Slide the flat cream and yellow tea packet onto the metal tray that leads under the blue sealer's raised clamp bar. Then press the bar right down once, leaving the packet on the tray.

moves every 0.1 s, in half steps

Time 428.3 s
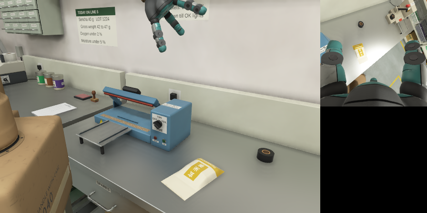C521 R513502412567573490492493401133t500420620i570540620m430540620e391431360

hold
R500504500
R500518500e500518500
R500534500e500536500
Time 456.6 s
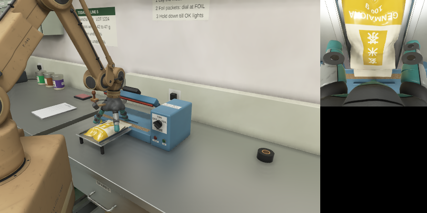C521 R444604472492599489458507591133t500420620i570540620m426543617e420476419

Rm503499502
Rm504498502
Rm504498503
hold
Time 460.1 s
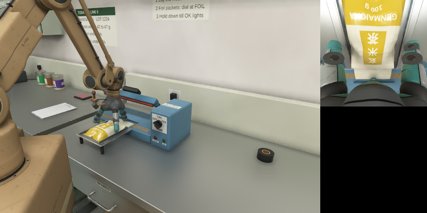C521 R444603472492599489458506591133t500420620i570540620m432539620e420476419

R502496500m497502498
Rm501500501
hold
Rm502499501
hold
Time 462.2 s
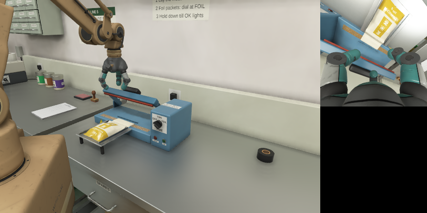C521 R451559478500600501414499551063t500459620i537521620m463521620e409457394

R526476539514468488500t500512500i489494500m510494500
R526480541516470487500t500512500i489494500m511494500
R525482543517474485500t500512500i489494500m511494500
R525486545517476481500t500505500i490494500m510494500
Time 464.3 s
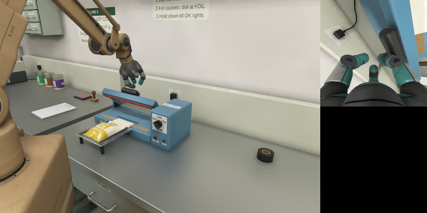C521 R468566505525591535403521514024t500477619i519511619m480512620e415464406

R484516477
R480516472i502501500
R477520468
R477524466i503502501
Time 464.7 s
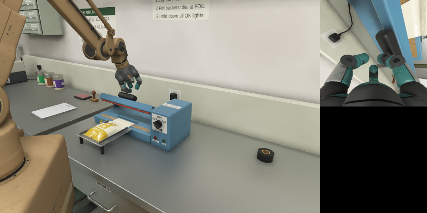C521 R464570500525591535403521514024t500477619i518510618m480512620e413463404

R477526468
R480528472i504502502
R482530475i505503502
R483530479i505503503
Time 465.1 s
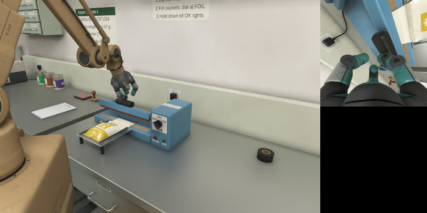C521 R460577493525590535403521514024t500477619i518510618m480512620e413462404

R487528482
R489526484i505503503
R490524486
R492522488i505503502
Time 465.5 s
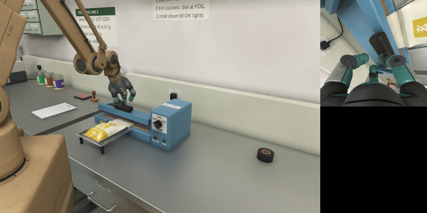C521 R457582490525591535403521514025t500477619i519511619m480512620e413463405

R491522490
R493520491
R495516493
R497516495i506503503
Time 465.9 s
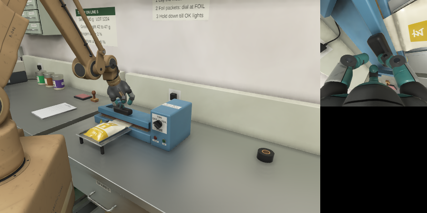C521 R456586488525591535403521514024t500477619i519511619m480512620e414465407

R497516495
R497514495i507504504
R496514497
hold
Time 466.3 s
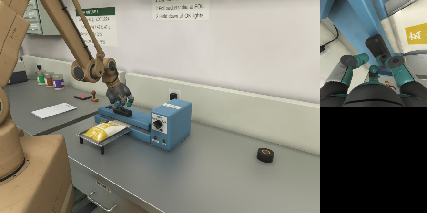C521 R455588487525591534403521514022t500477619i516509617m480512620e414466409

Ri511506506
R502506502i513507506
Ri514508507
Ri515508507
Ri516509507
Ri517510507
hold
Ri518511508
Ri519511508
Ri520512508
Ri521512508
Ri522512508
Ri522513508
Ri523513508
Ri524514508
Ri525514508
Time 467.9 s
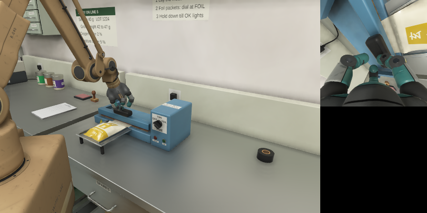C521 R455588488524591534403521514023t500477619i517510617m480512620e414466409

R503500505
R507490509i526515508
R510478514
R513466520i521512506
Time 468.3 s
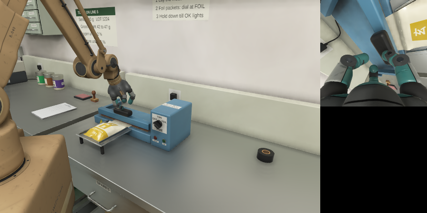C521 R457584490524591534403521514033t500477619i530517623m480512620e414465407

R518460525i514508503
R522456528i507504502
R525456533502500498500i501501500
R526460537i496498500
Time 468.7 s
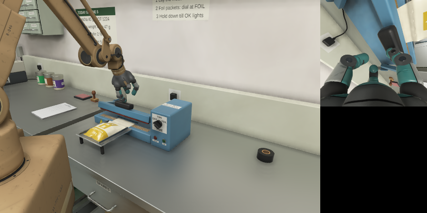C521 R461574496524591534403521513037t500477619i535520625m480512620e413463404

R530466540i493496499
R530470540t500499500i493496498m499501500
R528472537t500498500i494497497m498501500
R525472533t500499501i494497497m499500500
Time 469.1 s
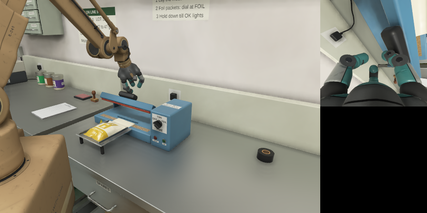C521 R467568504524591534403521514031t500476619i526515622m479512620e415464406

R518464523t500496500i498499497m497502500
R510454512500498500500t500499500i498499498m499500500
R504446490497498504500t500496500i502501498m496502500
R501444470497500508500t500499500i502501499m499501500
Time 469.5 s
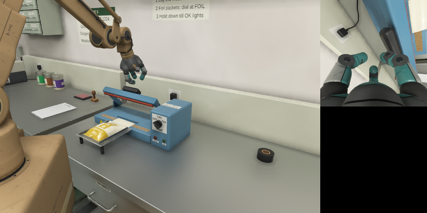C521 R469558505522592533403519512033t500473620i524514619m477513620e414462403

R501446445496500510500t500496500i503502500m496502500
R502452427494498511500t500494500i505503501m494503500
R502458415494498513500t500491500i508504501m491505500
R503460409493498515500t500489500i510506500m490506500
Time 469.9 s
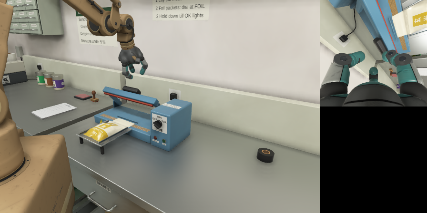C521 R470548489514595529401511511046t500466620i529517620m471517620e411456391

R501468419494498513500t500488500i511506500m489506500
R500476437494500511500t500488500i511506500m489506500
R500488465495500507500t500488500i511506500m489507500
R500496488t500488500i511506500m489507500
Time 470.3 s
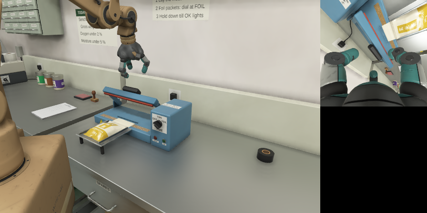C521 R470544477507596526401505510074t500452620i541523620m460523620e408453382

Rt500488500i511506500m489507500
Rt500488500i511507500m489507500
Rt500488500i511507500m489507500
Rt500488500i511507500m489506500
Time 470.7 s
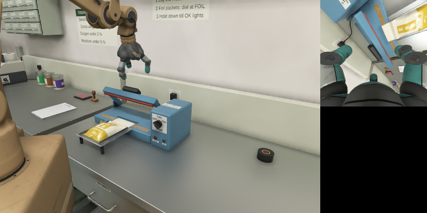C521 R470544478507596526401505510102t500438620i553531620m447531620e408453383

Rt500488500i511506500m489506500
Rt500489499i511506499m489506499
Rt500489499i511506499m489506499
Rt500493501i508504500m492505500
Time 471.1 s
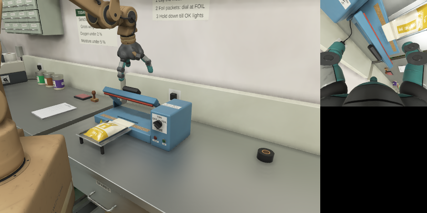C521 R470544478507596526401505510132t500424619i566538620m434538620e408453383

Rt500496501i505503500m495503500
Rt500497500i502501500m498501500
hold
hold
